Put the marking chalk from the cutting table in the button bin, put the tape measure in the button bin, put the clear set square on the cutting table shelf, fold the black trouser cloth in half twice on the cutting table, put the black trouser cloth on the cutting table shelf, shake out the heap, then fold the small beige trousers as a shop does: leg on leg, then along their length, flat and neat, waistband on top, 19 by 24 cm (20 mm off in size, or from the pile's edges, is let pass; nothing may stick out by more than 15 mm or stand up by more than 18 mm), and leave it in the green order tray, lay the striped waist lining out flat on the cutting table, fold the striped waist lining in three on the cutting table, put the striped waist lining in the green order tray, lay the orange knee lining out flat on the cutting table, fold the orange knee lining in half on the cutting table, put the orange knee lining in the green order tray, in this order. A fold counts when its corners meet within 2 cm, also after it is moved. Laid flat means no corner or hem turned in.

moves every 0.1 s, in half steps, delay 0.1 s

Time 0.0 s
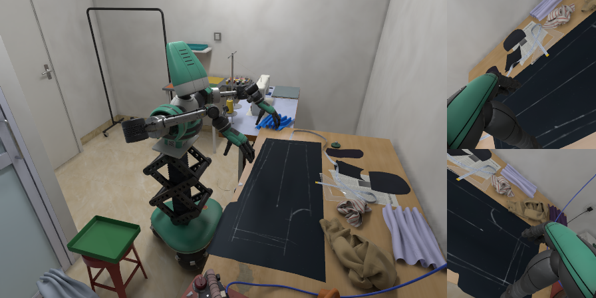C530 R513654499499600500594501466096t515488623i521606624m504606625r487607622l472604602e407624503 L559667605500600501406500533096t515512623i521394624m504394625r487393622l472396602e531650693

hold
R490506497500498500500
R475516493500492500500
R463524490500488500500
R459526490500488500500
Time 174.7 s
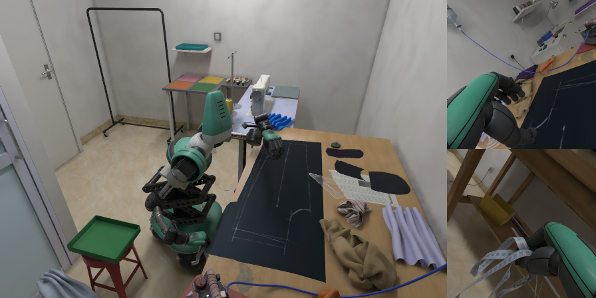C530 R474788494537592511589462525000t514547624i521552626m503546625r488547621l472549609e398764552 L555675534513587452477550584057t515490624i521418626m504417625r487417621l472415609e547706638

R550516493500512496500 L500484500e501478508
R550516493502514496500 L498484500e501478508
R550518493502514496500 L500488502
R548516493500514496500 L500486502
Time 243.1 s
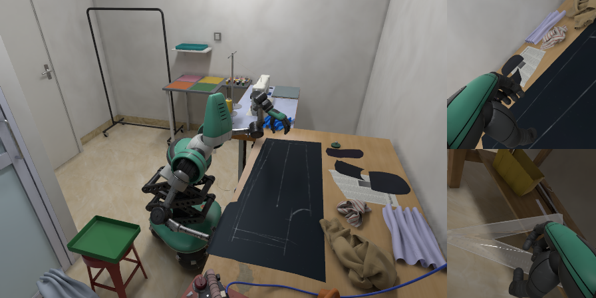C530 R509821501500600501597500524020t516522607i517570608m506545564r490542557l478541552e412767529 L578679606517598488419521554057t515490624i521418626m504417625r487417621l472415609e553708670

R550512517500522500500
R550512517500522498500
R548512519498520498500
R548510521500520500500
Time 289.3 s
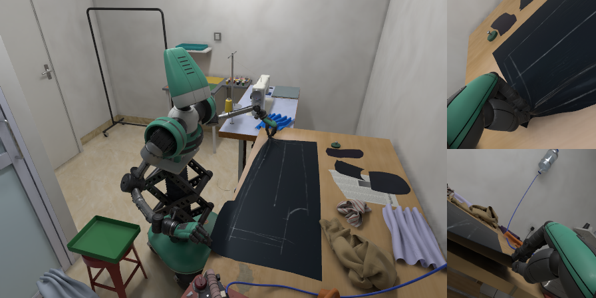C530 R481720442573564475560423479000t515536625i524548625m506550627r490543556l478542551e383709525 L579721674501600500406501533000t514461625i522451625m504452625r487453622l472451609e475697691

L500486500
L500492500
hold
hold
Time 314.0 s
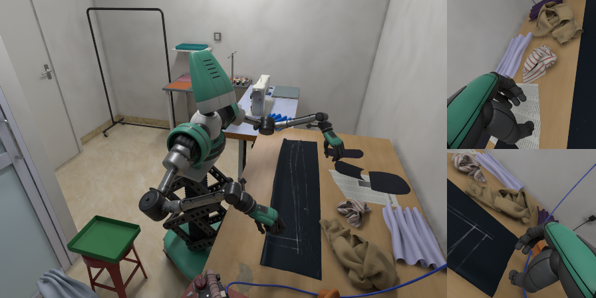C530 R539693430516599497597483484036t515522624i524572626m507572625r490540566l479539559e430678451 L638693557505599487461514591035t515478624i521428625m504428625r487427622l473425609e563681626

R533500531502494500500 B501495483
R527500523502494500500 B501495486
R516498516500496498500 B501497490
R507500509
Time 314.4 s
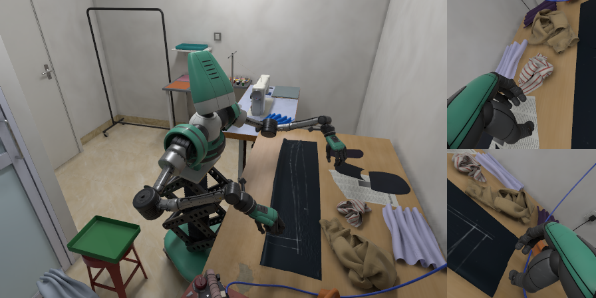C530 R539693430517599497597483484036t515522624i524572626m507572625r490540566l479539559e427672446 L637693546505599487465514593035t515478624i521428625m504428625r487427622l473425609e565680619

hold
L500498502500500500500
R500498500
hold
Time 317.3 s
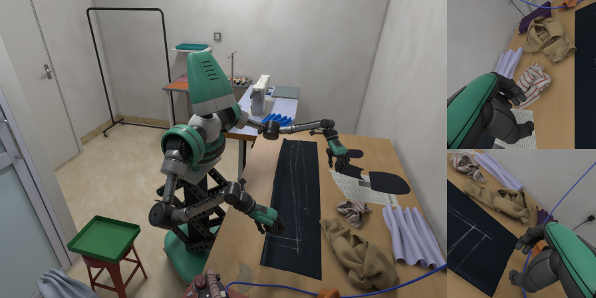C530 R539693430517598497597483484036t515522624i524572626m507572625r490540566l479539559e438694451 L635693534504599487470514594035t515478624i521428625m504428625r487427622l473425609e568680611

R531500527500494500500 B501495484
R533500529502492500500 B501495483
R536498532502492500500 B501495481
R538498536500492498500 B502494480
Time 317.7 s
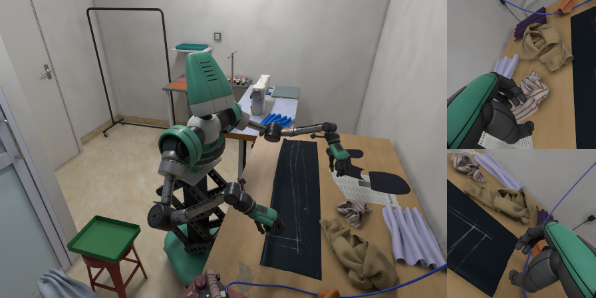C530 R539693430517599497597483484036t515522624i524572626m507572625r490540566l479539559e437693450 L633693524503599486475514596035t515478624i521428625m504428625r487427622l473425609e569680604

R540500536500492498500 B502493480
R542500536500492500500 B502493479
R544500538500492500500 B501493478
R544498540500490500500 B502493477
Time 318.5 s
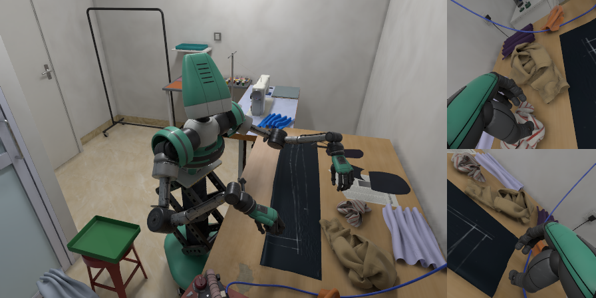C530 R539693430517598497597483484036t515522624i524572626m507572625r490540566l479539559e437695447 L625693496502599486488514598035t515478624i521428625m504428625r487427622l473425609e571680584

R549498543500490500500 B502492475
R549500545502490498500 B501492475
R549498545500490498500 B502492475
R547498543500490500500 B502493475
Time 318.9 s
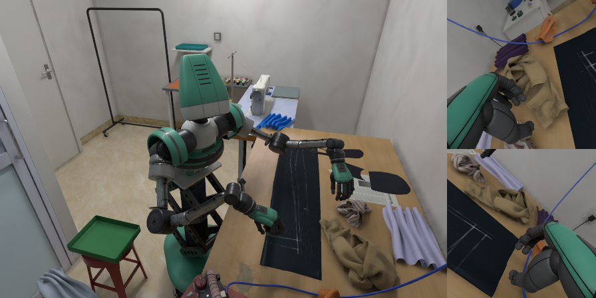C530 R539693430517599497597483484036t515522624i524572626m507572625r490540566l479539559e437695446 L619693483501599486494514599035t515478624i521428625m504428625r487427622l473425609e571680572

R549498543500490500500 B502493475
R549500545500490500500 B502492475
R547498543500492498500 B502492476
R545498542500492498500 B502492476
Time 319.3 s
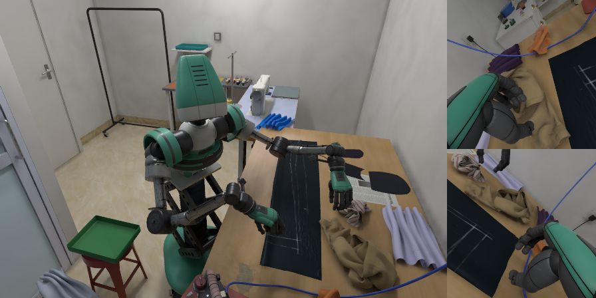C530 R539693430517599497597483484036t515522624i524572626m507572625r490540566l479539559e437695445 L611693466500599486502514599035t515478624i521428625m504428625r487427622l473425609e571680561

R544500540500490500500 B501493477
R544498540500490500500 B501493478
R542500540500492500500 B502493478
R540498538500492498500 B502494479
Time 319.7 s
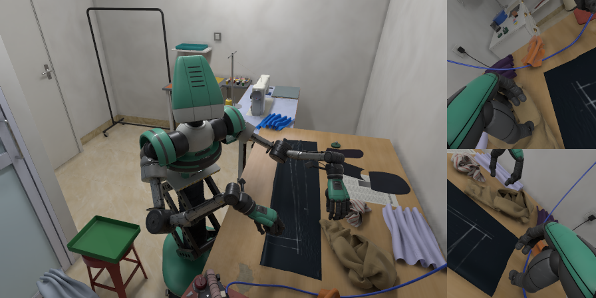C530 R539693430517599497597483484036t515522624i524572626m507572625r490540566l479539559e436694446 L602693453499599486509514599035t515478624i521428625m504428625r487427622l473425609e569680550

R538500534500492498500 B502494480
R538498532500492500500 B501494481
R536498532500492500500 B501494482
R531500531500494500500 B501495483
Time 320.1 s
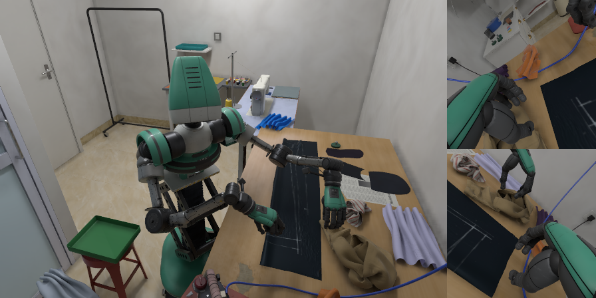C530 R539693430517598497597483484036t515522624i524572626m507572625r490540566l479539559e436693446 L595693442498599486515514598035t515478624i521428625m504428625r487427622l473425609e568680541

R529498529500494500500 B502495484
R529498525500494500500 B501495485
R526500521500496498500 B501496487
R522500520500496498500 B501497488
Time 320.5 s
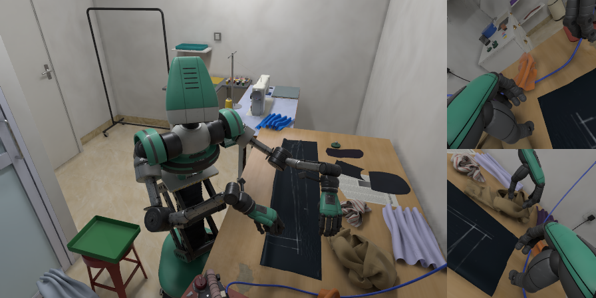C530 R538693430517599497597483484036t515522624i524572626m507572625r490540566l479539559e435692446 L588693434497599486520514597035t515478624i521428625m504428625r487427622l473425609e566680534

R520498520500496500500 B501497490
R518498516500496500500 B501497491
R513500513 B501498493
R511500509500498500500 B500498494
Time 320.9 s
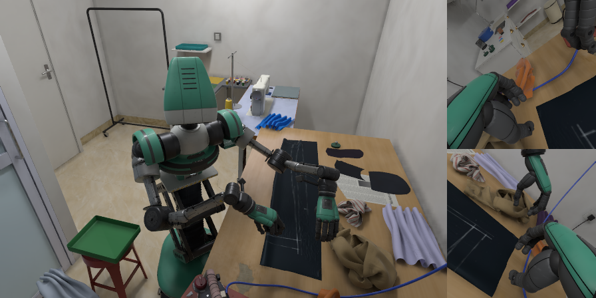C530 R538693430517598497597483484036t515522624i524572626m507572625r490540566l479539559e435691447 L583693428497599486523514596035t515478624i521428625m504428625r487427622l473425609e564680529

R509500507500498500500 B500498496
R505498508 B500499497
hold
hold
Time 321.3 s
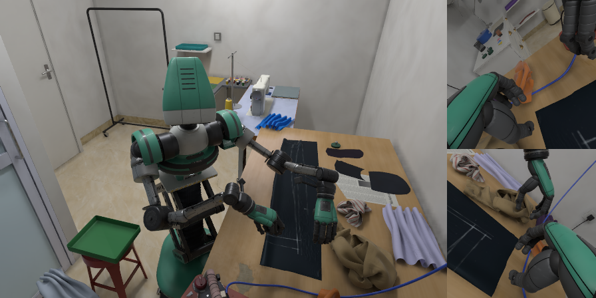C530 R538693430517598497597482484036t515522624i524572626m507572625r490540566l479539559e434691447 L581693426497599486524514596035t515478624i521428625m504428625r487427622l473425609e564680527

hold
hold
hold
R502512500500498502500e495492492 L500512496502502500500
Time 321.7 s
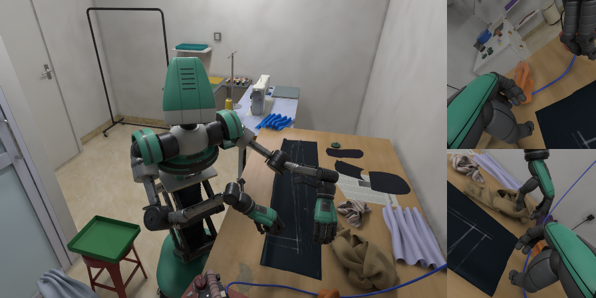C530 R538693430517598497597482484036t515522624i524572626m507572625r490540566l479539559e434691447 L581693426496599486524514596035t515478624i521428625m504428625r487427622l473425609e564680527

R504526500501496506500e490484485 L501526492504502500500
R506540495501496508500e488478479 L503542486506504497500
R508552495501494510500e495484486 L504554481508506497500
R507558493501492512500 L502560480510506497500
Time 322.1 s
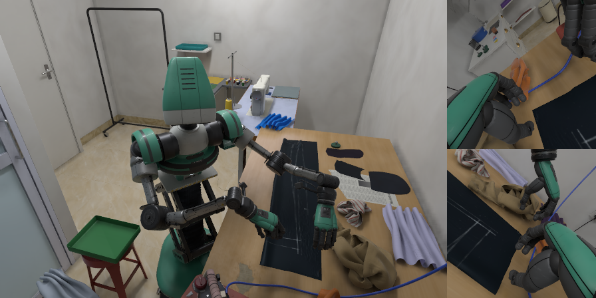C530 R539700429513599498598487486036t515522624i524572626m507572625r490540566l479539559e433688444 L582699424497599490527511596035t515478624i521428625m504428625r487427622l473425609e563680525

R508558495501492512500 L504558479510504497500
R508558495501494512500 L504558479510506495500
R508560495501494512500 L502560482510506495500
R506560497501494508500 L502560484506504497500
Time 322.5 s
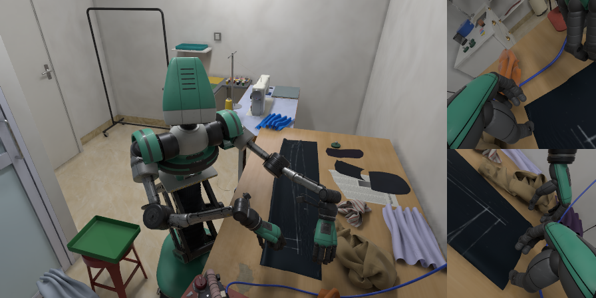C530 R540712428504600499600496491036t515522624i524572626m507572625r490540566l479539559e435688445 L583712420499600497531503595035t515478624i521428625m504428625r487427622l473425609e559679518

R504558498501496506500 L503558488504502498500
R500548498 L501546492
R500534500 L500532496
R500518502 L500518498
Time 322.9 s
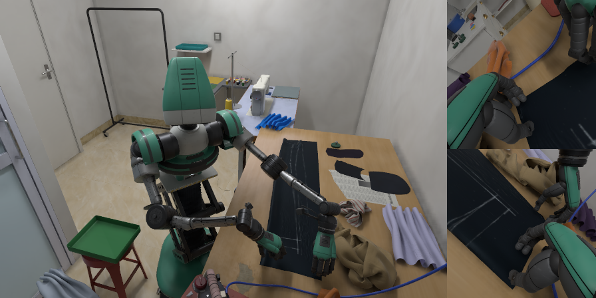C530 R541724428500600500600500494036t515522624i524572626m507572625r490540566l479539559e437690447 L583724417500600500532500595035t515478624i521428625m504428625r487427622l473425609e555678513

R500506502 L500506500500500500500
L500498500
hold
hold
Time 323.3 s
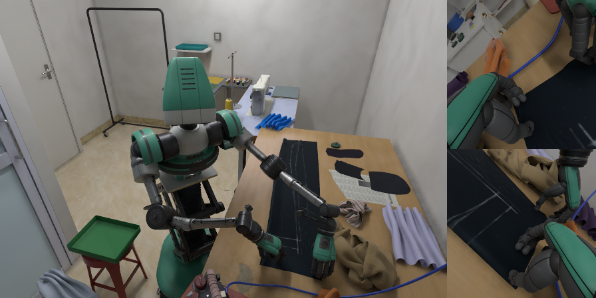C530 R541725428500600500600500493036t515522624i524572626m507572625r490540566l479539559e436691448 L583725417500600500532500595035t515478624i521428625m504428625r487427622l473425609e554678512

hold
R502502500 L500502502
R502506500 L500506502
R502504500
hold
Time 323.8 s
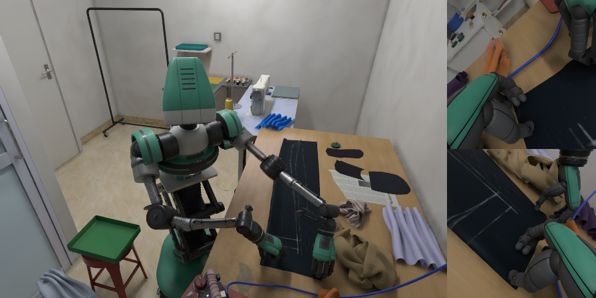C530 R541726428500600500600500493036t515522624i524572626m507572625r490540566l479539559e437691448 L583726417500600500532500595035t515478624i521428625m504428625r487427622l473425609e554678512

hold
R500500500
Lm499499500
R500502500 L500502502
hold
R500502500 L500502500m500499500
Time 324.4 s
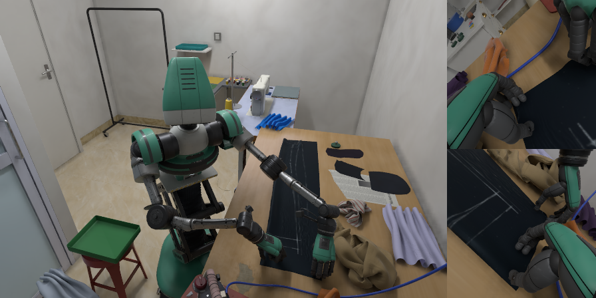C530 R541727427500600500600500493036t515522624i524572626m507572625r490540566l479539559e437691448 L583726417500600500532500595036t515478624i521428625m504428625r487427622l473425609e554678512

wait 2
Li500499501
hold
R500502500
Li501499500
R500502500
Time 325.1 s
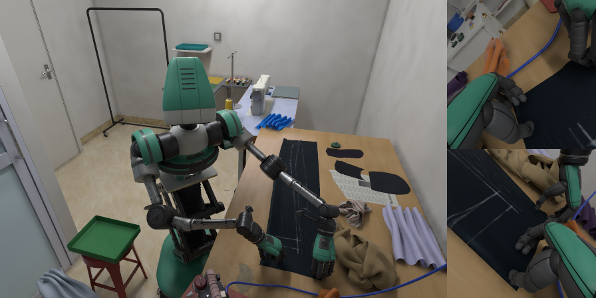C530 R541727428500600500600500493036t515522624i524572626m507572625r490540566l479539559e437691448 L583726417500600500532500595036t515479624i521428626m504427625r487427622l473425609e554678512

hold
Li500498500
hold
R500500500 Lm500500501
R500502500
R500504500
Li500499501
hold
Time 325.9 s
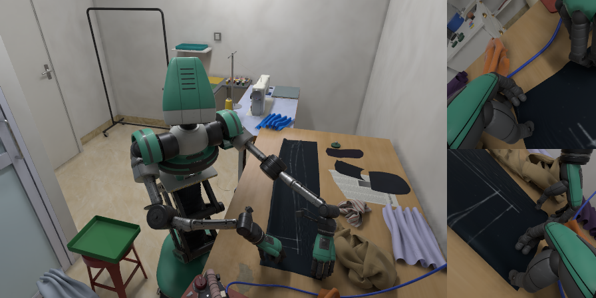C530 R541728428500600500600500493036t515522624i524572626m507572625r490540566l479539559e437691448 L583726417500600500532500595036t515479624i521427625m504428625r487427622l473425609e554678512

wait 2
R500502500 Lm501500500
R500504500
hold
Rt500499500 Li500500499
Lm500500499
Rm500501500
Lm499500500
R498506500i500501499 L500506500
R498508500 L500508500
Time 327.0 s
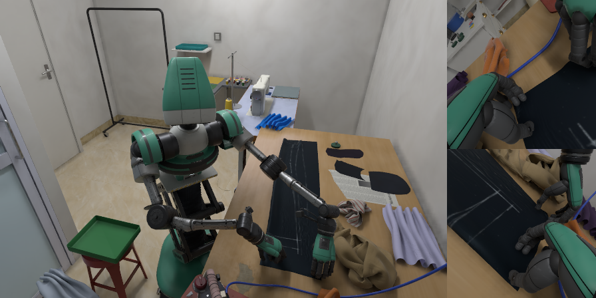C530 R541728428500600500600500493036t515521624i524572626m506572625r490540566l479539559e437691448 L583726417500600500532500595036t515479624i521427625m504428625r487427622l473425609e554678512

Lm500499500
hold
Rt501498501i500500501 Li500501501
Lm500499501
R500508500t501501501i500499501m500498501 Lt501498501m500501501r500503500l500503500
R502510500t501504500i500495500m500495500 L502510504t501496500i500506500m500504500r500505500l500505500
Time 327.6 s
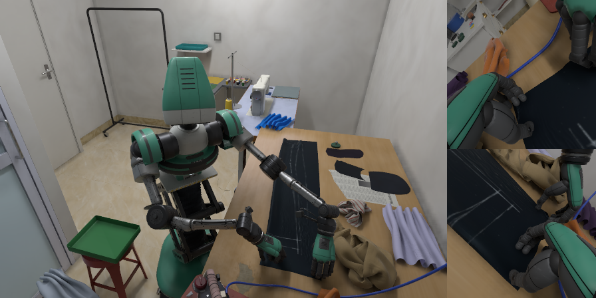C530 R541728428500600500600500493036t514522624i524573625m506573625r490540566l479539559e437691448 L583726417500600500532500595036t515479624i521428626m504427625r487427622l473425609e554678512

R504510500t501505500i500494500 L503510506t500495500m500505500r500505500l500505500
R506510499t501506500i500494500m500494500 L503510508t500494500i500507500m500505500r500505500l500505500
R508510497i500494500m500495500 L503510506t500495500i500507500m500505500r500505500l500505500
R508510497t500506500i500494500m500495500 L505510506t500495500i500507500m500505500r500505500l500505500
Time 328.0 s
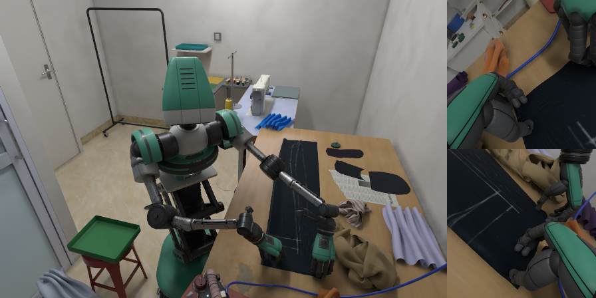C530 R542728428500600500600500493029t515524625i524568626m506568625r490540566l479539559e438691448 L583726418500600499532500595028t515476625i521432626m504432625r487432622l472430609e554679513

R506510499t500506500i500494500m500494500 L505510506t500494500i500507500m500505500r500505500l500505500
R506510499t500506500i500493500m500494500 L503510508i500507499m500505500r500505500l500505500
R506510499t500506500i500493500m500494500 L503510508t500494499i500508499m500505500r500505500l500505500
R506510499t500507499i500492499m500494499 L505510508t500493499i500507499m500505500r500505500l500505500
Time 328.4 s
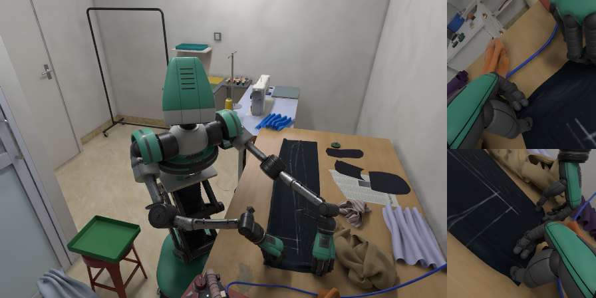C530 R543728427500600500600500493019t515529625i524562626m506562626r490540566l479539559e439691449 L583726419500600499532500595017t515471625i521439626m504438625r487438622l472437609e555680514

R506510499t500507499i500492499m500494500 L505510506i500506500m500505500r500505500l500505500
R504510500t500506499i500492499m500495500 L505510506i500505500m500505500r500505500l500505500
R504510500t500505500i499498499m500495500 L503510506t500495500i500506500m500505500r500506500l500505500
Rt500505500m500494500 L503510506t500494500i500502499m500505500r500506500l500505500
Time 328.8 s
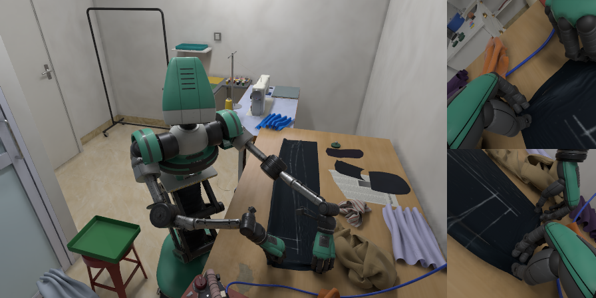C530 R544728427501600500600499493006t515534625i525556626m507555626r490540566l479539559e440690449 L584726420500600499532500595007t515466625i521445626m504444626r487444622l472443609e556680515

Rt500501499m500494499 Li500501499m500506500r500506500l500505500
Rt500500499m500494499 Lt500492499i500500499m500506499r500505500l500505500
Rt501515495i499493498m499493496r500500499l500500499 Lt500490497i499508497m500503498
Rt503529489i498487495m498488493r500500497l501500498 Lt502476491i498515494m501507496
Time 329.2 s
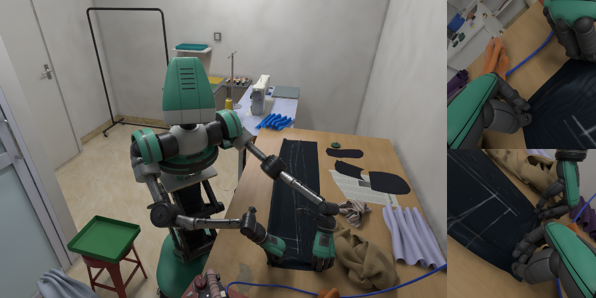C530 R545728427501600500600499493004t515534625i523555625m507551626r490540566l479539559e440690449 L584726420500600499532500595002t515465626i521448626m504448626r487451622l472449609e556681516

Rt504538482i497483492m497484489l501500497 Lt504464483i498522490m501510495l501501500
Ri496486493r500500497 Lt505461481i498523489m501510495
Ri495488494r500500497l501500497
Ri494489495r500500497
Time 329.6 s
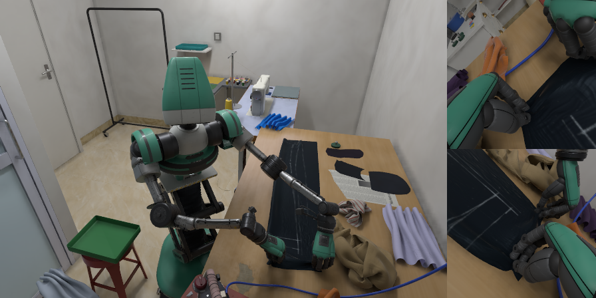C530 R545728427500600500600500493000t515540624i526549623m507550625r490540563l479539557e440690449 L584726421501600500532500595000t515463625i520449626m504449625r487453622l472451609e556681516

Ri498486494r500500497l500501498
Rr500500497l500500498
R500508498l500501498 L502508500
R500502498r500501498l500501498 L502502502
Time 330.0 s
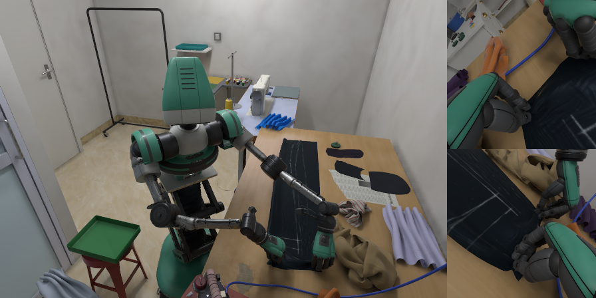C530 R545728427500600500600500493000t515540624i524550624m507550625r490540560l479539554e440690449 L584726421501600500532500595000t516463625i522449626m505448625r487453622l473451609e556681516

R500492500r500501498 L500490500
R500476500l500501499 L500476500
R500462500r499501499l500501499 L500462500
R498456502 L498456502
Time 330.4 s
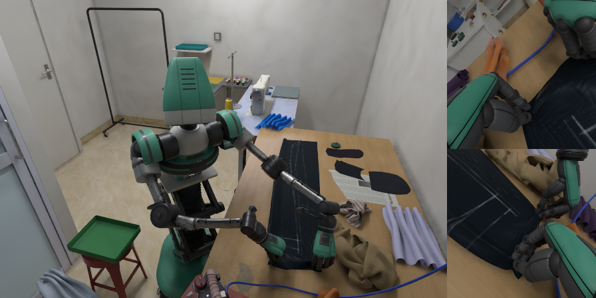C530 R545726427500600500600500493000t515540624i523550624m507550625r490541557l479540552e440689449 L584724420500600500532500595000t516463625i522449626m505448626r487453622l473451609e556680516

R498458504r500501499l500501499 L496456502
R498460502r500501499 L496458502
R498460502r500502499 L498460502
R498458502 L498458502
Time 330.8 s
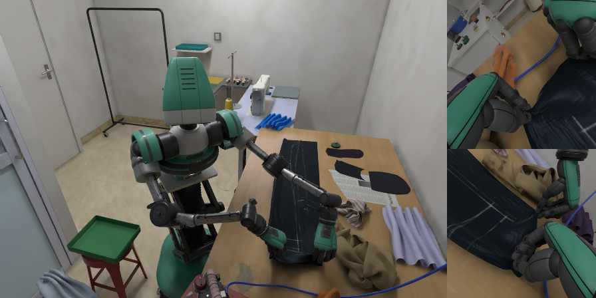C530 R545717428500600500600500493000t515540624i523550624m507550625r490542556l478542551e441687447 L584715421500600500532500595000t516463625i522449626m505448626r487453622l473451609e558678517

R498460502 L498460504
R498468504 L498468504
R498478504 L498478502
hold
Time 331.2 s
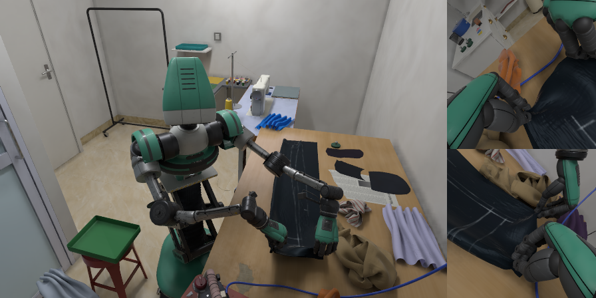C530 R544709428500600500600500493000t515540624i523550624m507550625r490543556l478542551e442684446 L584707422501600500532500595000t516463625i522449626m505448626r487453622l473451609e559676517

R500496500 L500496500
hold
hold
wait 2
R496484498500500496500 L498484498496498502500
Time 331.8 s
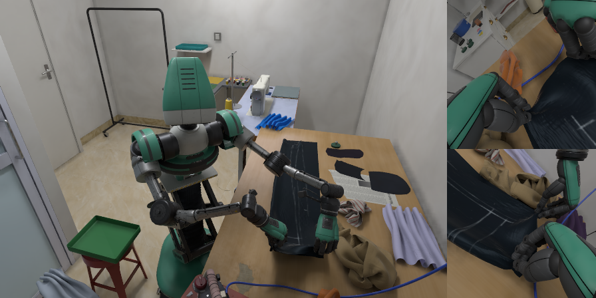C530 R544707429500600500600500493000t515540624i523550624m507550625r490543556l478542551e442683446 L584705422500600500532500595000t516463625i522449626m505448626r487453622l473451609e559676517

R494466497499502492500e485494488 L496466496490498503500
R489444495499502486500 L494444497486496503500
R487430493498502484500 L492432497482496504500
R487424493500504482500 L492424497481496506500t504462480m500511494e514494517
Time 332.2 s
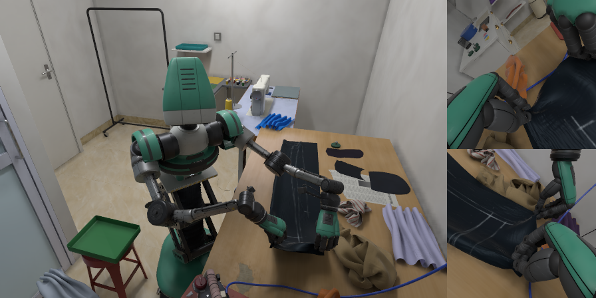C530 R543701428506600499600494493000t515540624i523550624m507550625r490543556l478542551e439683444 L583699421498600494531506595000t516463625i522449626m505448626r487453622l473451609e560676518

R487424495500504482500 L492424497481494506500
R487424493498502482500 L491424495481494506500
R487424493498502482500m497484491 L491424495481496506500
R487424493498502482500 L491424495481496506500
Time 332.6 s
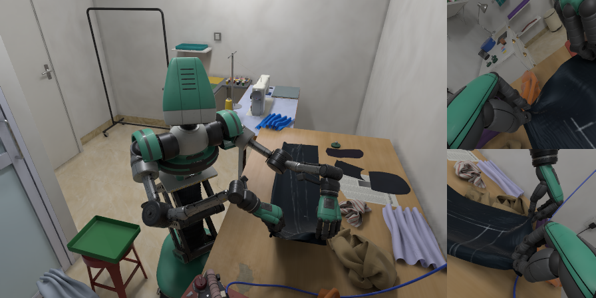C530 R541684426519598498598481490000t515540624i523550624m507550625r490543556l478542551e435681441 L581683420495598480526521594000t515463625i522449626m503449625r487453622l473451609e563675521

R487424493498504482500 L491424495481494506500
R487424491498504482500 L491424493480494504500
R487426489498504482500m497483490 L491424491480496504500
R489428487498502482500 L491426487480496504500
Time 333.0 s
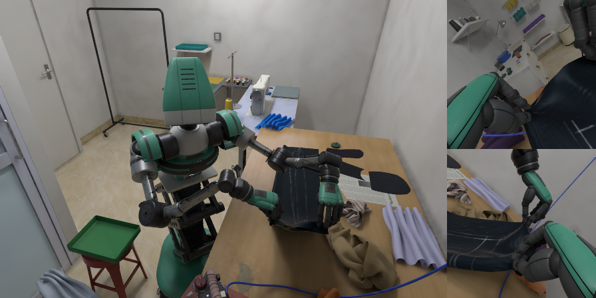C530 R539668425532595496594468488000t515540624i523549624m507550625r490543556l478542551e433679439 L579666418492594466522535591000t515463625i522449626m503449625r487453622l473451609e563674521

R488426485498502482500 L491426487480496504500
R486426485498504482500 L491426487480496504500
R487426487498504482500 L491426487480496504500
R487426487498504482500 L491426487480496504500
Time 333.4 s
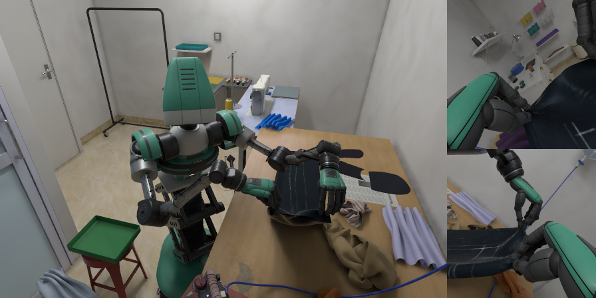C530 R537652422544590493589456487000t515540624i523549624m506549625r490543556l478542551e432675438 L577650415490588453518548586000t515463625i522449626m503449625r487453622l473451609e563671519

R489426487496504482500 L489426489480494504500
R489426487496504482500 L491428489480494502500
R486426485498504482500 L491426487480496502500
R486428485498504482500 L488426485480496504500
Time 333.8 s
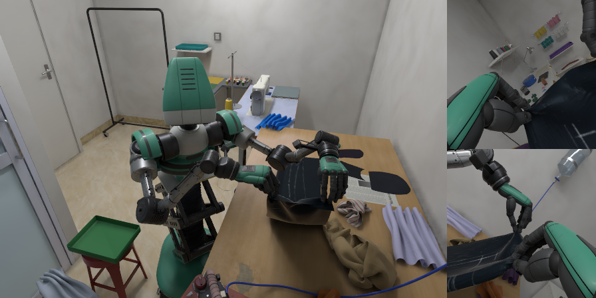C530 R535636419555583490582444486000t515540624i523549624m506549625r490543556l478542551e433671436 L575634412490580440514560579000t515463625i522449626m503449625r487453622l473451609e562667516

R488426483496504482500 L488426483480496504500
R490428483496506484500 L490428483480496502500
R490428483496508484500 L490428483480494502500
R490428481496508484500 L490428483480494502500
